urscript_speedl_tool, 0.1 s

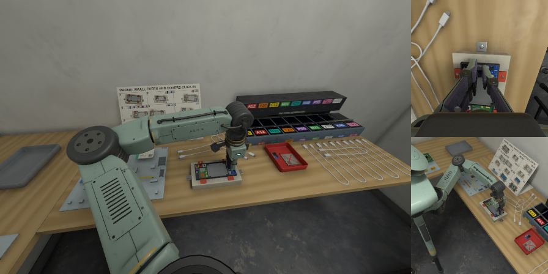R 111 458 399, 6 99 12, 15 11 -98, 8. Base. Camera 518, 0 62 79, 100 0 0

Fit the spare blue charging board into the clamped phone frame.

speedl(in_tool([-0.012, 0.001, 0.001, 0.00, 0.00, 0.00]), a=5)
rq_move(240)
set_base([0.000, 0.000, 0.00])
